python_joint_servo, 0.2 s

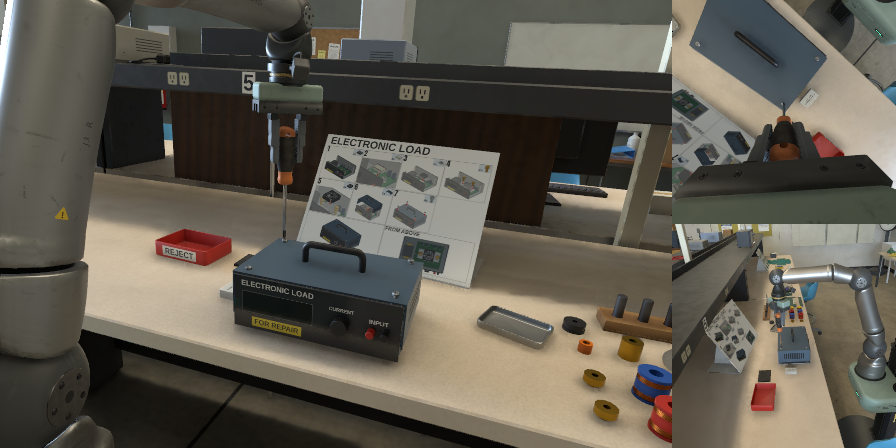R joints -9 14 -18 81 4 86 130, 523 -47 263, 0 0 -100, -65 76 0, 31. Torso joints 443. Base. Camera -194 -362 388, 91 28 -30, 31 -95 6
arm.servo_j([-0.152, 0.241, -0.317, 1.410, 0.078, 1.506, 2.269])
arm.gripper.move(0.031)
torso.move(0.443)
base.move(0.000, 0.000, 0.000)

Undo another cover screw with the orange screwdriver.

arm.servo_j([-0.159, 0.242, -0.324, 1.429, 0.080, 1.486, 2.336])
arm.gripper.move(0.022)
